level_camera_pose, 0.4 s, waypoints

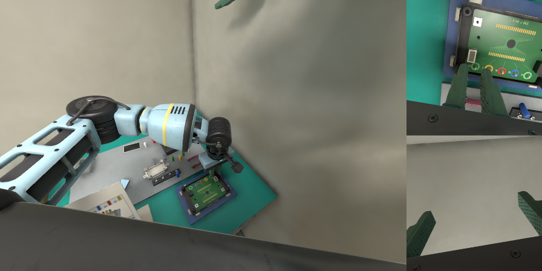R 26 -43 506, -45 33 83, 30 93 -21, 110. L 44 474 269, 0 100 0, -88 0 -47, 17. Base. Camera 1418, 0 71 70, 100 0 0
R507489376455533583530593479110 L511619317500600500412500453017 B500500500

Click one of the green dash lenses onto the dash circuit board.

R506489377455533583530593479110 L492616327500600500400500492026
